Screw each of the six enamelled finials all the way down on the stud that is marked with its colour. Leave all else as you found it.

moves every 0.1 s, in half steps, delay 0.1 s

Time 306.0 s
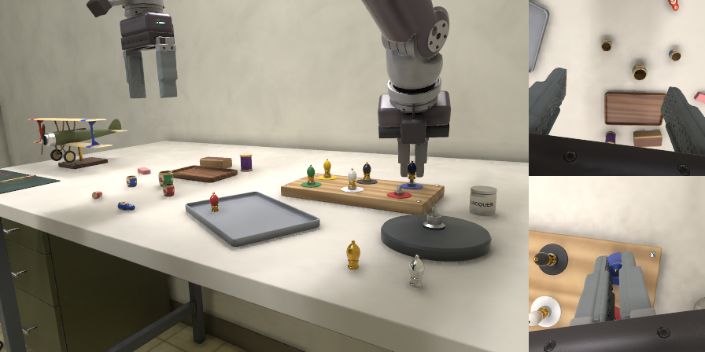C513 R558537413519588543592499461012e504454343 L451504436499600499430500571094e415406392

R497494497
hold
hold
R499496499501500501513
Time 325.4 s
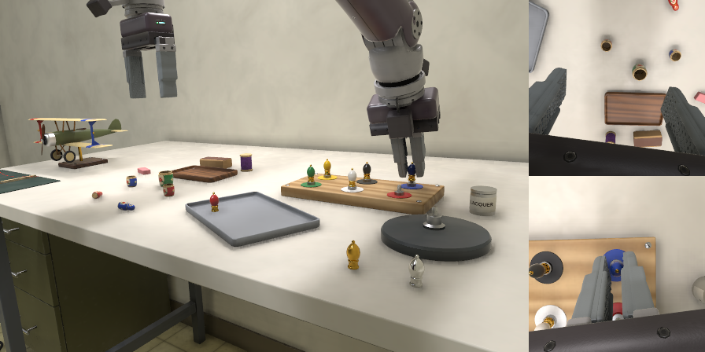C513 R558538413525593528588490454024e501461346 L451504436499600499430500571094e415405392

R497496497472392466500
R497496497470388465500
R497498497470388465500
R499498499470388465500
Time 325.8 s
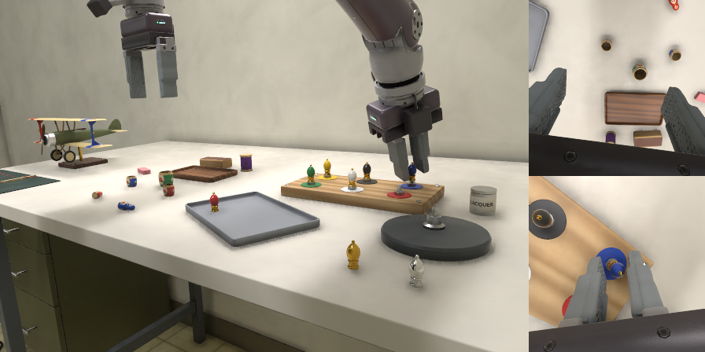C513 R558538413524593529590468528024e501461346 L451504436499600499430500571094e415405392

R500498497470390465500e499512499 Le503500503
R499498496472390463500
R497498497470388465500
R499496499470388465500
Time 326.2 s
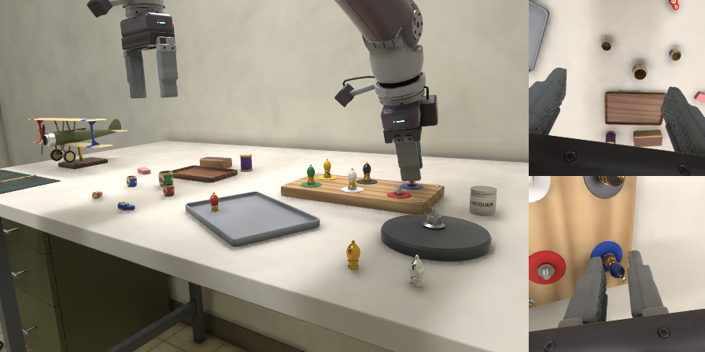C513 R558538413525593529517467593024e501462346 L451504436499600499430500571094e415405392

R497498497472390466500
R499498496470390465500
R499498496470388465500
R497498497470388465500
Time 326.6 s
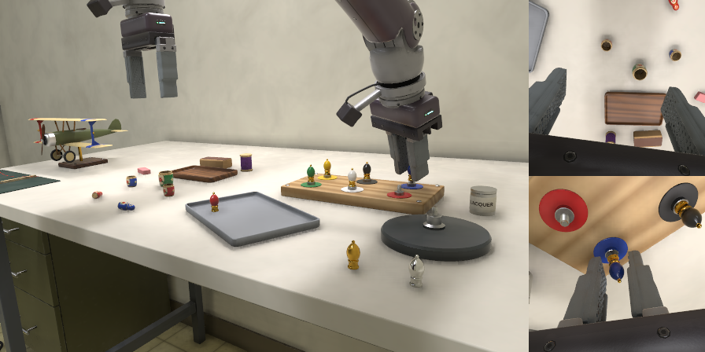C513 R558538413524593528445489583024e501462346 L451504436499600499430500571094e415405392

R497498497470390465500
R497498497470390465500
R497498497470390465500
R500496497472388463500
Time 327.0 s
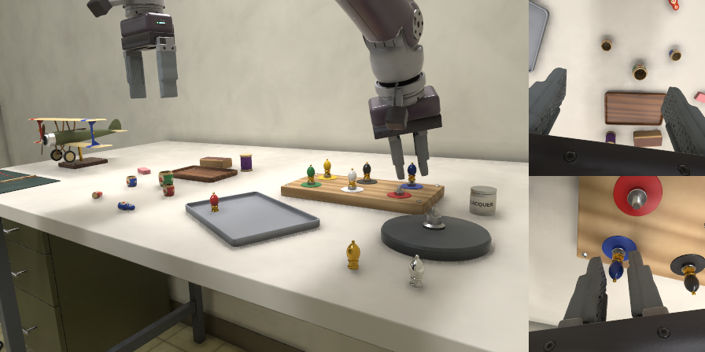C513 R558538413524593528403521514024e501462346 L451504436499600499430500571094e415405392

R500496497472388463500
R497498497470390465500
R497498497470390465500
R499498499472388463500
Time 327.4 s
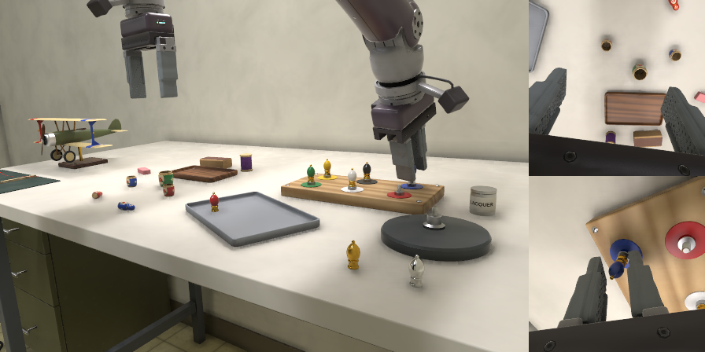C513 R558538413524593528435537434024e501461346 L451504436499600499430500571094e415405392

R500498497472388463500
R499498499470390465500
R499496499470390465500
R497498497473396468500
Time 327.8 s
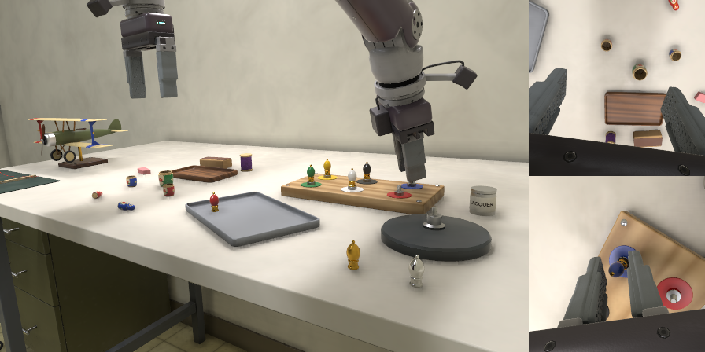C513 R558538413525593528515525404024e501461346 L451504436499600499430500571094e415405392

R499498496484434479500
hold
hold
Re499518501 Le500508500
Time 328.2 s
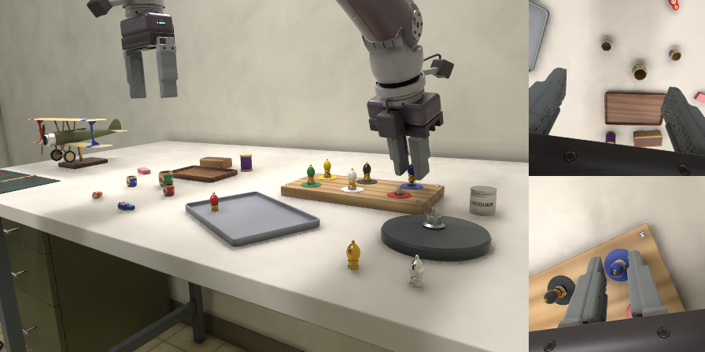C513 R558538413525593529563507422024e501461346 L451504436499600499430500571094e415405392

R499498499500500500500
hold
hold
R497496497501506501476
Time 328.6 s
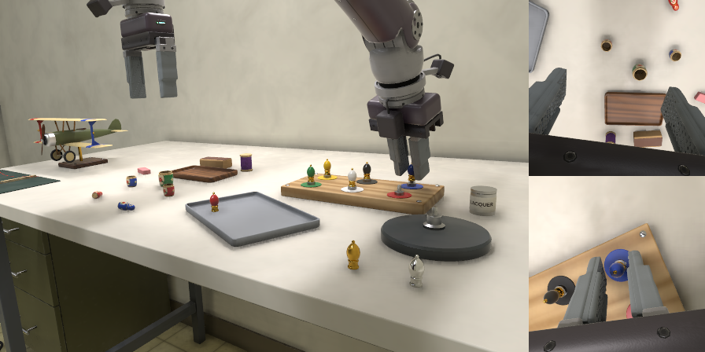C513 R558538413525593529563507422024e501462346 L451504436499600499430500571094e415406392

R497496497504516504500
R497496497514552517500
R500498497524590530500
R500498497528608534500
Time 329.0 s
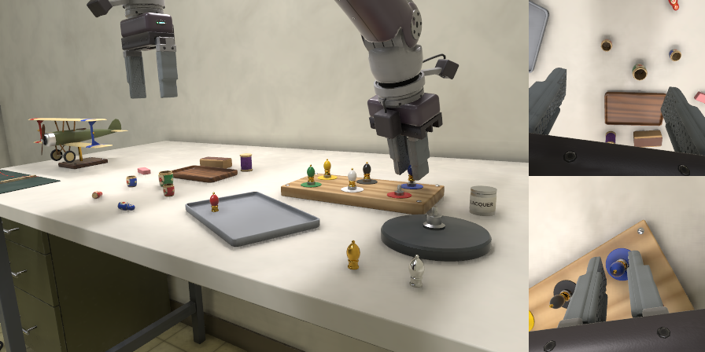C513 R558538413525593529547514413024e501461346 L451504436499600499430500571094e415406392

R497498497530610535500
R497498497530610535500
R497500497531612537500
R497500500531612537500
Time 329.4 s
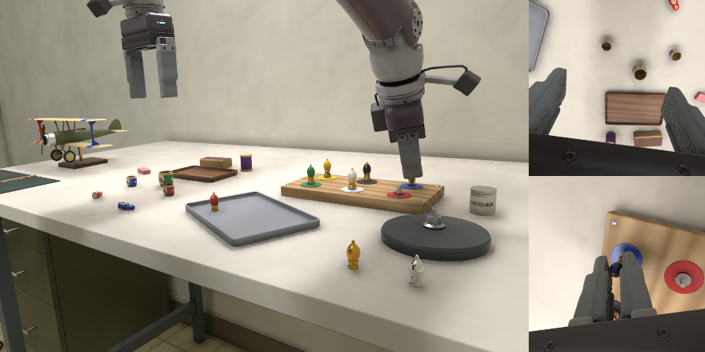C513 R558537412525593528464535413013e501461346 L451504436499600499430500571094e415406392

R497500500531610534500
R497502500531610534500
R499502499530612535500
R499502499531612537500e501512499
